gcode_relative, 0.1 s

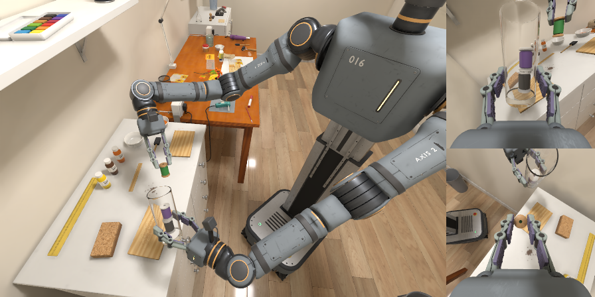R 574 -312 237, 21 72 -66, 97 -21 9, 26. L 655 -145 187, 33 -94 -9, -90 -28 -34, 60. Camera 687 118 743, -44 -51 -74, -77 64 2

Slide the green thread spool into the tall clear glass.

T1 G91 G1 X8.7 Y12.1 Z16.4 A1.6 B0.4 C-0.7 S20.6
T2 G91 G1 X0.0 Y0.0 Z0.0 A0.0 B0.0 C0.0 S50.1
